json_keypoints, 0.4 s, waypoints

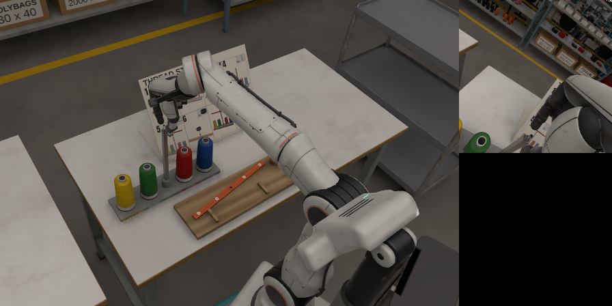R 571 -109 1046, 0 3 -100, 93 -36 -1, 16, tips 21 40 177, 22 93 178, 9 63 95, -14 59 84, -31 57 76. Base. Camera -15 523 1890, 34 -58 -74, -81 -58 8
{"arm": {"points": [571.0, -113.5, 1166.1, 554.3, -102.9, 1046.3, 588.3, -116.1, 1046.0], "thumb": [21.0, 39.9, 176.6], "index": [21.5, 92.6, 177.6], "middle": [9.2, 62.6, 94.8], "ring": [-14.1, 59.2, 84.0], "little": [-31.2, 57.2, 76.0]}, "base": [0.0, 0.0, 0.000]}

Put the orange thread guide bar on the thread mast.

{"arm": {"points": [572.0, -113.2, 1204.2, 555.6, -102.7, 1084.5, 588.5, -115.5, 1084.1], "thumb": [21.5, 40.7, 176.6], "index": [21.4, 92.0, 177.7], "middle": [9.3, 63.2, 101.8], "ring": [-14.1, 57.7, 92.8], "little": [-30.5, 56.3, 82.1]}, "base": [0.1, -0.1, 0.000]}
